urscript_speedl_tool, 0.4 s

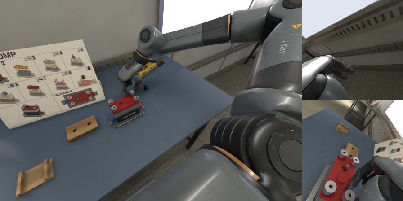R -87 346 368, 1 100 -1, -92 1 -39, 7, tips 17 29 123, 25 61 125, 6 45 63, -14 43 56. L -620 274 -150, -1 100 0, 97 1 -23, 96, tips 17 13 122, 29 -106 123, 6 -107 125, -18 -107 121. Base. Camera 1284, 0 74 67, 100 0 0

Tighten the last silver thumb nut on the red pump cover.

speedl(in_tool([0.000, -0.001, 0.000, 0.00, -0.01, 0.18]), a=5) # right
rq_move(223) # right
set_thumb([-0.005, -0.023, 0.004]) # right
set_index([0.003, 0.027, 0.007]) # right
set_middle([0.000, 0.000, 0.000]) # right
set_ring([0.000, 0.000, 0.000]) # right
speedl(in_tool([0.000, 0.000, 0.000, 0.00, 0.00, 0.00]), a=5) # left
rq_move(0) # left
set_thumb([0.000, 0.000, 0.000]) # left
set_index([0.000, 0.000, 0.000]) # left
set_middle([0.000, 0.000, 0.000]) # left
set_ring([0.000, 0.000, 0.000]) # left
set_base([0.000, 0.000, 0.000])
